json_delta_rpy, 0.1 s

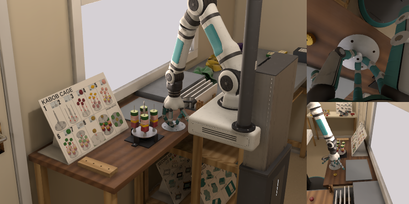R 421 -110 879, 0 0 -100, 41 91 0, 21, tips 0 -19 147, 112 -37 130, 11 15 147, -11 15 147, -113 -37 129. Base. Camera -640 1687 1918, 50 -76 -41, -84 -55 0

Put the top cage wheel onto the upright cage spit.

{"arm": {"grip": 0.03, "thumb": {"thumb_x": 0.0, "thumb_y": 1.0, "thumb_z": -0.8}, "middle": {"middle_x": 0.1, "middle_y": 1.0, "middle_z": -1.4}}}
